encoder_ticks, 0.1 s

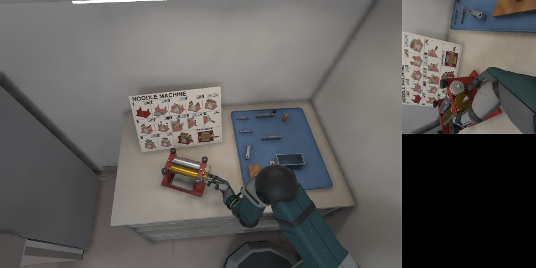R joints -3 55 132 -76 137, 585 42 96, 88 46 13, 39 -53 -76, 45, tips 15 2 124, 15 81 125, 7 44 66. Torso joints 657. Base. Camera 321 265 1012, 43 -30 -85, -57 -82 0
2011,2677,3544,1179,3604,45,15,2,124,15,81,125,7,44,66,657,0,0,2048

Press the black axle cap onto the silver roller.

2011,2677,3546,1177,3605,42,15,8,124,15,85,126,7,43,73,657,0,0,2048
